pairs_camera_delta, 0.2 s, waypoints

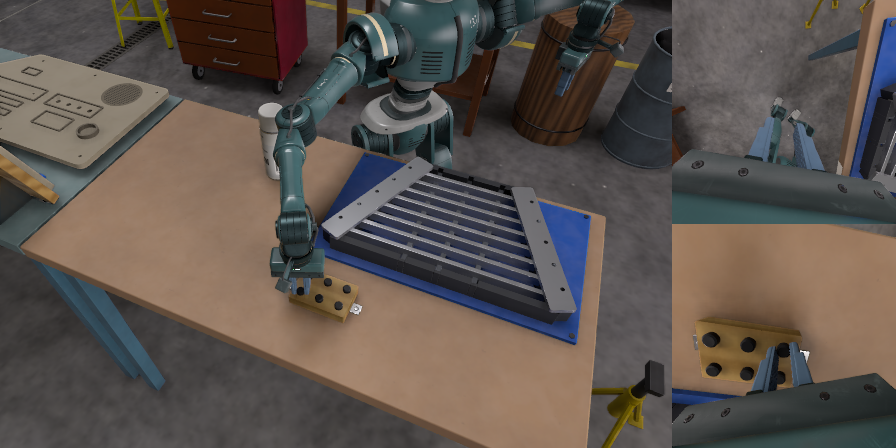R -80 145 1062, 0 66 75, -100 -2 2, 17. L 621 -373 1288, 0 65 76, -64 58 -50, 28. Base. Camera 936, 0 -66 -75

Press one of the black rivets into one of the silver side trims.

R: position x=+1 y=-16 z=-18 grip=-17 | base forward=+0 left=+0 turn_left=+0.0
